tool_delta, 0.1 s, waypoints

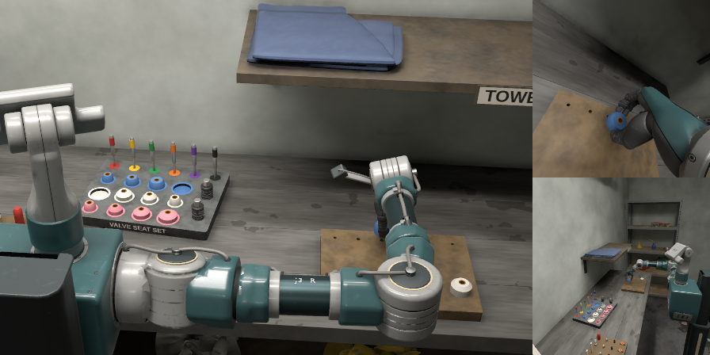R 264 972 1273, 2 100 3, 32 -3 95, 34, tips 15 21 124, 24 71 126, 6 70 125, -10 42 56, -22 42 51. Base. Camera 1058, 1 56 83, 100 -2 0

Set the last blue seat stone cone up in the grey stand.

R531500501500500501485t501509499i499493499m500497499r500500500l501499501 B500499500
